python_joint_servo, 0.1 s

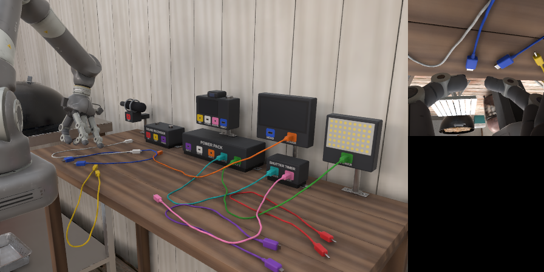R joints -62 37 -26 97 -1 86 85, 389 351 63, -35 -12 -93, 11 -99 9, 25, tips 0 -25 158, 30 123 159, 0 23 160, -30 125 157. Torso joints 718. Base. Camera -116 -783 392, 70 67 -25, 69 -72 0
arm.servo_j([-1.079, 0.651, -0.462, 1.690, -0.026, 1.497, 1.489])
arm.gripper.move(0.025)
arm.move_thumb(0.000, -0.025, 0.158)
arm.move_index(0.030, 0.123, 0.159)
arm.move_middle(0.000, 0.023, 0.160)
arm.move_ring(-0.030, 0.125, 0.157)
torso.move(0.718)
base.move(0.000, 0.000, 0.000)

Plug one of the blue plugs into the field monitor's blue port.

arm.servo_j([-1.072, 0.675, -0.456, 1.702, 0.025, 1.448, 1.509])
arm.move_index(0.030, 0.125, 0.157)
